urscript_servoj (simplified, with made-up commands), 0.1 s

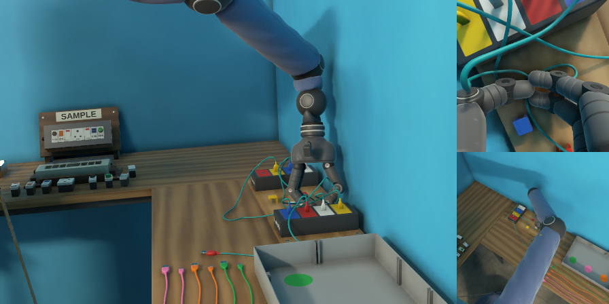R joints 82 6 -122 52 -75 7 -6, 883 -136 21, -11 -28 -96, -82 57 -7, 0, tips 0 -10 160, 15 3 161, -15 5 161. Torso joints 865. Base. Camera 338 -1482 537, 23 94 -24, 96 -26 -6
servoj([1.4233, 0.1084, -2.1258, 0.9048, -1.3084, 0.1224, -0.0992])
rq_move(255)
set_thumb([0.000, -0.010, 0.160])
set_index([0.015, 0.003, 0.161])
set_middle([-0.015, 0.005, 0.161])
set_torso([0.865])
set_base([0.000, 0.000, 0.0000])

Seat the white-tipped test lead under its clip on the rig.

servoj([1.4217, 0.1068, -2.1276, 0.8996, -1.3067, 0.1189, -0.1025])
rq_move(254)
set_thumb([0.000, -0.005, 0.157])
set_index([0.015, 0.001, 0.159])
set_middle([-0.015, 0.001, 0.159])
set_base([0.000, 0.000, -0.0011])
